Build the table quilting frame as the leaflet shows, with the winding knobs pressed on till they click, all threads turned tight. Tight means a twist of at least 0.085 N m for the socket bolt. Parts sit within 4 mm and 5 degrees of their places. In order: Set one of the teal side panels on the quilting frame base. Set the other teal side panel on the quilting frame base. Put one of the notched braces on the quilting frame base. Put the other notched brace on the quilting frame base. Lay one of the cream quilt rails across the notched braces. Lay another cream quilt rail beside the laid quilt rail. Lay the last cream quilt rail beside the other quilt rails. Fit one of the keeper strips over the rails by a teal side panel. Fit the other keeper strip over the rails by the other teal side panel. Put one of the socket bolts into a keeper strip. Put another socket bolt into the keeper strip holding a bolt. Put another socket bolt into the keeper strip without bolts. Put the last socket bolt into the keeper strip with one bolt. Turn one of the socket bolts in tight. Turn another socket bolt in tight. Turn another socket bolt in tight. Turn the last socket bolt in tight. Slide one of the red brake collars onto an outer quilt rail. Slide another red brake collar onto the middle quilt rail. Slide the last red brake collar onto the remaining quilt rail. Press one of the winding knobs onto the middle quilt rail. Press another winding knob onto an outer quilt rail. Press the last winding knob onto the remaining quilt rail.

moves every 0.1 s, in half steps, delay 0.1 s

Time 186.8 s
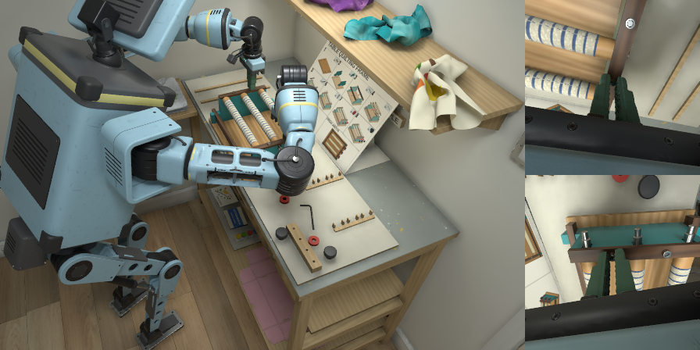C545 R523713499500600499408499461009e519676424 L493713567500600500473500596009e416661568

R502500500500522500500 L502500500500522500500
hold
hold
R500500500500454500510 L500500500500454498510e499492504
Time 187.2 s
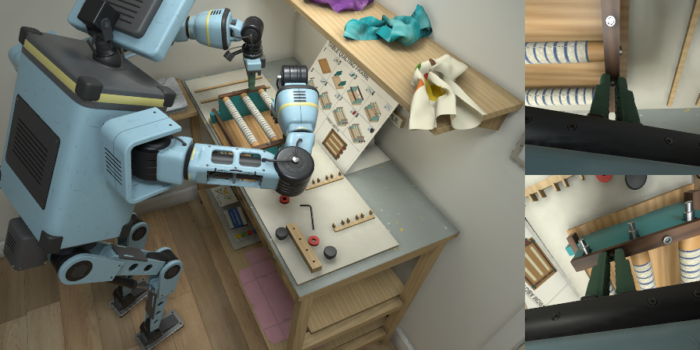C545 R523713499499600499405499470009e519676424 L493713567499600500483500599009e416661568

R500500500500408500500 L500500500500408498500
R502500500500392500500e500490498 L500500502500392500500
R500500500500392500500 L500500500500392500500
R500498500500392500500 L500500500500392500500
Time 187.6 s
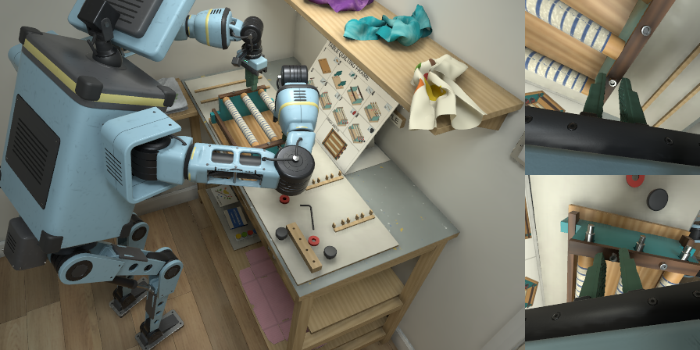C545 R524712499500600499450499413019e519674424 L493713567500600500421500561019e416659568

R500500500500392500500 L500502500498392500500
R500500500500392500500 L500500500498392500500
R500502500500392500500 L500500500500392500500
R500500500500392500500 L500500500500390500500
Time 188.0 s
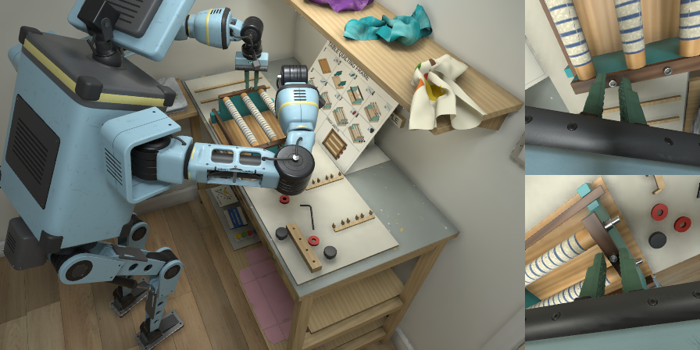C545 R523713499500600499530499405019e519675424 L493713567500600500401500484019e415659568

R500500500500390500500 L500500500500390500500
R500500500500392500500e501492496 L500500502500392500500
R500500500500392502500 L500500500500392500500
R500500500500392502500 L500500500500392500500
